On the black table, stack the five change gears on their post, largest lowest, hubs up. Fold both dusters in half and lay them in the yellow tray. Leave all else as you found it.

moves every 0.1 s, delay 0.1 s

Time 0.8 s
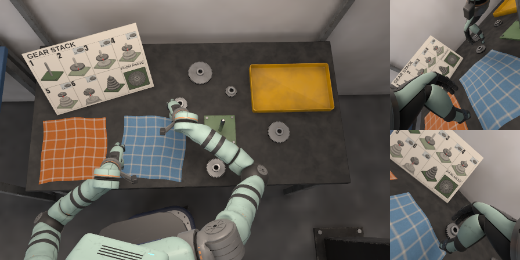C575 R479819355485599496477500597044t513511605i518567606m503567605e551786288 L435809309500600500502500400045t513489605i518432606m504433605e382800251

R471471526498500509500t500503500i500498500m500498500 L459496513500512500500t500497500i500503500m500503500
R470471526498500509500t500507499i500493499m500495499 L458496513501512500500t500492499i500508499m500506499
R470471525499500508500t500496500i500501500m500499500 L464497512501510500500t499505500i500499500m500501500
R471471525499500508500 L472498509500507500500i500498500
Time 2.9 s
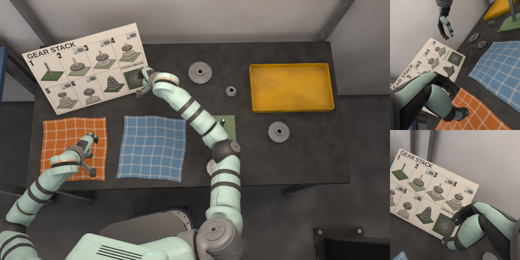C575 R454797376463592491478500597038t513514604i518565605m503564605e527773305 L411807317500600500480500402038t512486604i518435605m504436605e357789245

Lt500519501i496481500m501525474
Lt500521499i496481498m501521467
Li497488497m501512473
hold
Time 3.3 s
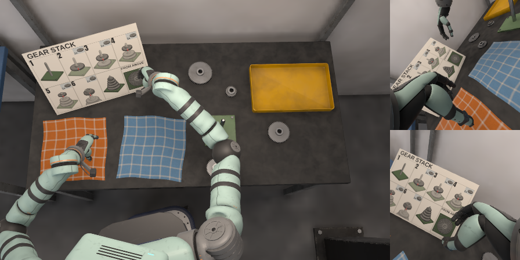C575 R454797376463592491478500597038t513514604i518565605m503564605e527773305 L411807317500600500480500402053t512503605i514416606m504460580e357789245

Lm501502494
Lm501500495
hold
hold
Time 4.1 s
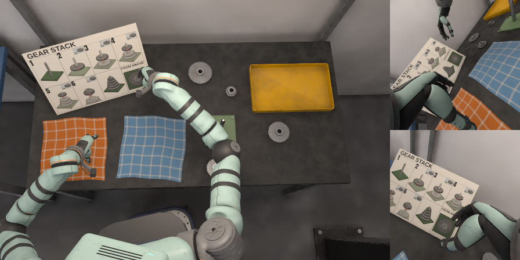C575 R454797376463592491478500597042t512509605i517571606m503556601e527773305 L411807317500600500480500402059t512510603i513413605m506463562e357789245

Rt501483498i497514497m502486469
Rt500491498i498507498
Rm500498494
Rm500500496
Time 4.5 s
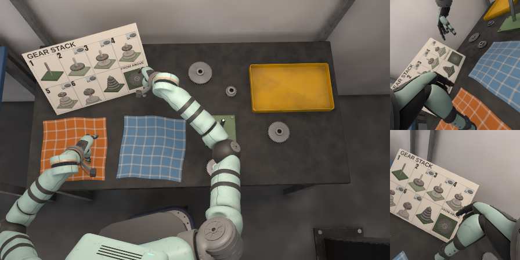C575 R454797376463592491478500597060t513490604i513588604m505537566e527773305 L411807317500600500480500402060t512510603i513413604m506463562e357789245

hold
hold
Rm500500499 B501497499
B503489494
B507477487
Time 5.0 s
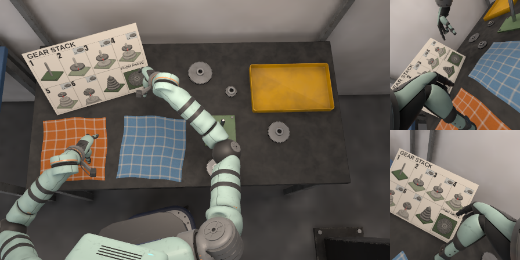C575 R455797376463593491478500598060t513490603i513589604m505537563e528773305 L412807318500600500479500402060t512510603i513413604m506463562e358789246

L505498501 B511464480
B513453475
B515445471
B516441469
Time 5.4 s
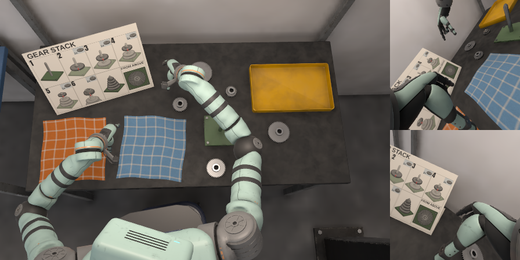C575 R481797385463592494484500599060t513490603i513589604m505536563e546773309 L435807329500600500473500404060t512510603i513412604m506463562e373789259

B516441469
B515445470
B514451473
B512459478
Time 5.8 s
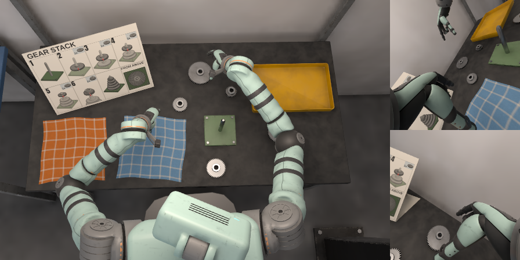C575 R521797394461592497493500600060t513490603i513589604m505536563e578773313 L469807343500600500464500407060t512510603i513412604m506463562e400789279

B509470484
B505483491
hold
hold
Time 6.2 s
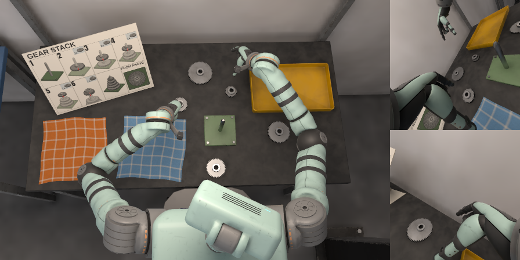C575 R539797398461592499498500600060t513490603i513589604m505536563e595773314 L485807349499600500460500408060t512510603i513412604m506463562e416789288

hold
hold
hold
hold
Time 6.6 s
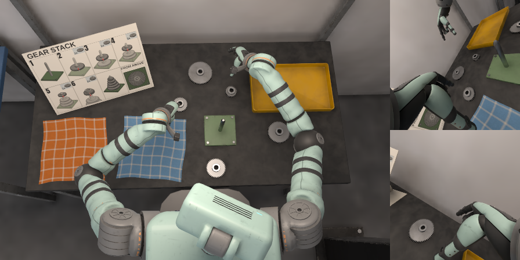C575 R536797397462593499498500600060t513490603i513589604m505536563e595773313 L483807348500600500460500408060t512510603i513412604m506463562e416789289

hold
hold
hold
hold
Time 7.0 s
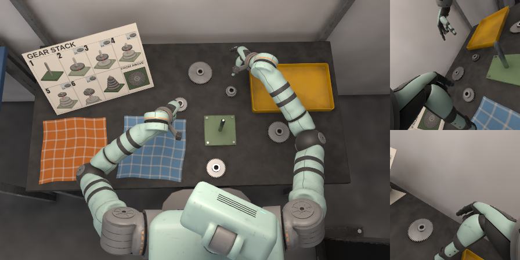C575 R537797397462592499497500600060t513490603i513589604m505536563e595773314 L484807349500600500460500408060t512510603i513412604m506463562e416789289

hold
R501500499
R501504499e499506501 L501504499e498502503
R500512499e499515502 L501512499e495507506
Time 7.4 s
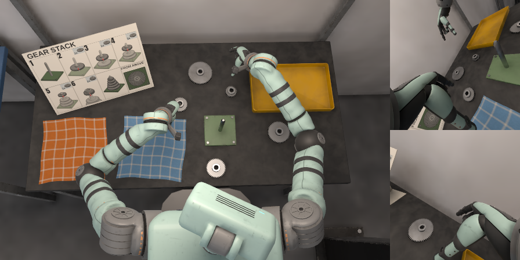C575 R537797397462592499497500600060t513490603i513589604m505536563e595773313 L484807348500600500461500408060t512510603i513412604m506463562e416789289

R499520499e500523503 L500520499e494513507
R500524500e500526503 L499524500e494517506
R500524500500500500500e500526503 L500524500e495518505
R500520499e501524504 L500520499499500500500e496518506
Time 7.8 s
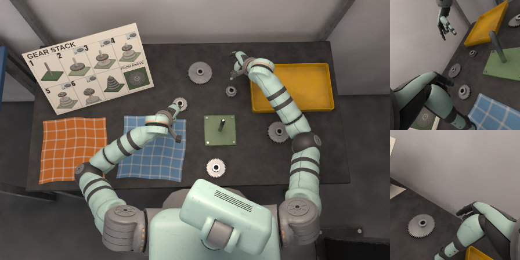C575 R537808397462592499498501600060t513490603i513589604m505536563e595782314 L484817349500600500461500408060t512510603i513412604m506463562e413794291

R500518498e502523504 L500518498e496518507
R500518498e502523504 L500518499e496518507
R500517499e502523505 L500517499e496517507
R500516499e502523505 L500517499e495516508
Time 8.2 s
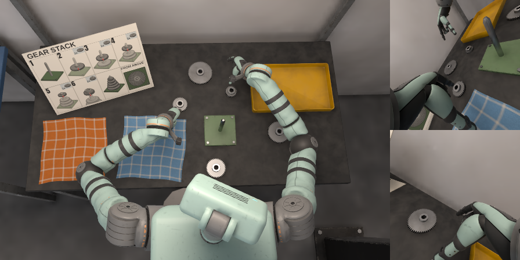C575 R537817397462592499498501600060t513490603i513589604m505536563e596793315 L483827349500600499461499408060t512510603i513412604m506463562e412802293

R500514499e503522506 L500516499501500500500e495515509
R500508498e504519507 L501509499e495512512
R500501498e503510505 Le496504509
L500497499
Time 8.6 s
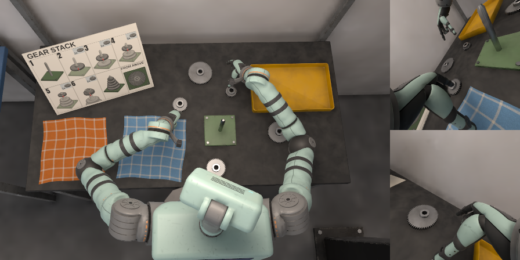C575 R537823397462592498498501600060t513490603i513589604m505536563e598803317 L484833349500600500461500408060t512510603i513412604m506463562e409809297

hold
hold
hold
hold
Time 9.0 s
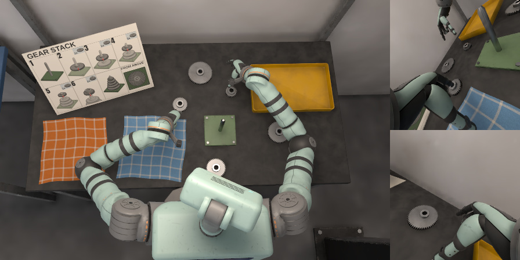C575 R537822397462592499497500600060t513490603i513589604m505536563e599803318 L484832348500600500461500408060t512510603i513412604m506463562e409808298

hold
hold
L500499498
hold
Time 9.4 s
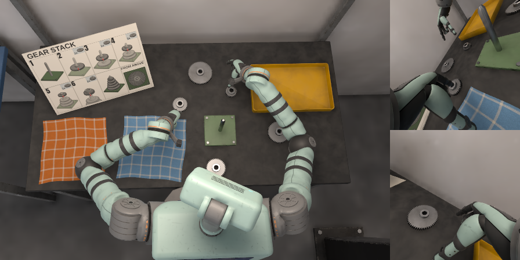C575 R537822397462592499497501600060t513490603i513589604m505536563e598803318 L484832349500600500461500408060t512510603i513412604m506463562e409808298

hold
R496504505500500502500t500502501i500492502 L502499510500498497500t500492501i500503501
R491511512500500504500t500508501i500487501 L503499523499495494500t500487501i500508501
R486518519501500506500t500512501i500484501 L504499537498492490500t500484501i500512501
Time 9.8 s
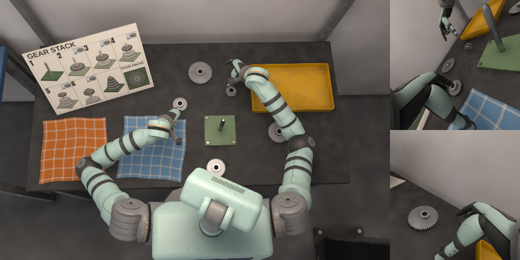C575 R536824399460592498497501600058t513491604i513585605m505536563e598804318 L484832352503600499463501407055t512506604i513414605m506463562e409808298

R483523523501500507500t500511501i500488500 L506499547498490488500t500486501i500510500
R483525522500500507500t500509500i500489500 L507499551498490487500t500488500i500506499
R486524518501500505500t500505499i500495500 L507499551498489486500t500494500i500506499
R491519511t500503498i500495500 L506498551499489486500t500496500i500509500
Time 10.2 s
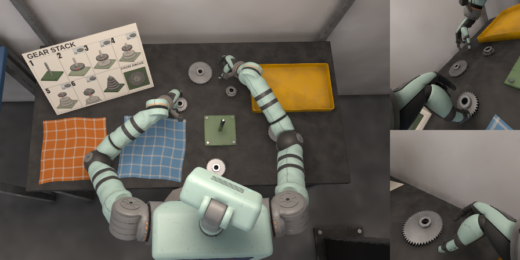C575 R528834409451587498497501600035t513504606i513568605m505536563e588805321 L487832372521598497477502403032t512489605i513427606m506463562e416809304

R495512506t500507499 L506499551499489487500t500497500i500502500
R497505502t500501500i500497500 L507499550499489487500t501485498i501512499m500500498
Rt501512500i501486498m500500498 L507501549499489487500t501499500i500503500m499500500
Rt500503500i499500500m500500499 L506507544499490489500t501491499i501513498m500500499
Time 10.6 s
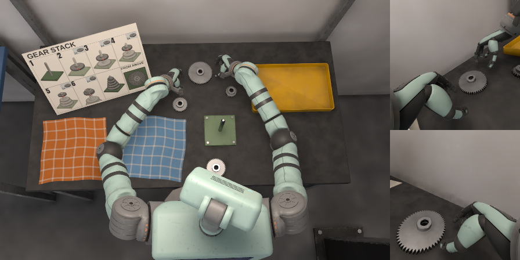C575 R526839411450587499497500600029t513508605i513564605m505536563e582804322 L490833395541591498493501400019t513481604i513437605m506463561e427807311

Rt500504500m500500501 L506513537499492492500t500506501i500498500m500500501
R500499498i499507501m500500501 L504514525500495495500
L502512513
L501506505t500503500
